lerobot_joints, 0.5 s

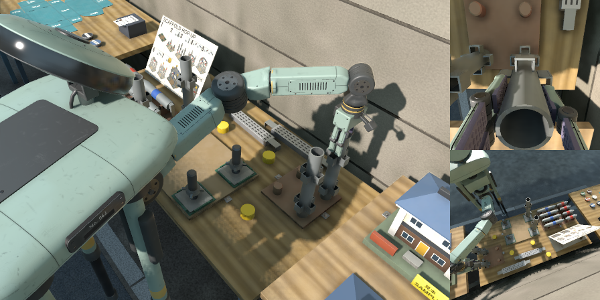R joints 8 108 92 58 73 98 42, 734 -393 948, 0 0 -100, 95 -31 0, 41. Torso joints 602. Base. Camera -206 -552 1770, 61 39 -69, 54 -84 0
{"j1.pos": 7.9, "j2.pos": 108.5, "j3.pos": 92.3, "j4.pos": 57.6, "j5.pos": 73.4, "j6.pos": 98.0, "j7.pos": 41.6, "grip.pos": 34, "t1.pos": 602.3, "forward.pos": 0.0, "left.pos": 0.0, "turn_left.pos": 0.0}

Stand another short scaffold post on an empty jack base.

{"j1.pos": 8.2, "j2.pos": 109.8, "j3.pos": 91.6, "j4.pos": 56.5, "j5.pos": 72.8, "j6.pos": 99.5, "j7.pos": 42.0, "grip.pos": 26, "t1.pos": 602.4, "forward.pos": 0.0, "left.pos": 0.1, "turn_left.pos": 0.0}
